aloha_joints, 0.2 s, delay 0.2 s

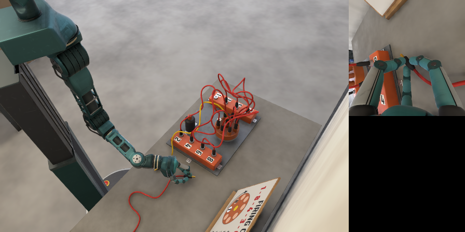R joints 65 -9 81 102 -37 68, 357 -305 55, 60 -34 -73, -65 33 -69, 12, tips 0 -12 152, 13 8 152, -14 8 152. Torso joints 814. Base. Camera 149 -841 1180, 20 61 -77, 91 -40 -8
[1.137, -0.151, 1.417, 1.788, -0.649, 1.194, 0.08, 0.000, -0.012, 0.152, 0.013, 0.008, 0.152, -0.014, 0.008, 0.152, 0.814, 0.000, 0.000, 0.000]

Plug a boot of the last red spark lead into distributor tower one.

[1.222, -0.164, 1.573, 1.717, -0.855, 1.193, 0.00, 0.000, -0.011, 0.152, 0.001, 0.002, 0.144, -0.002, 0.002, 0.145, 0.814, 0.000, 0.000, 0.000]
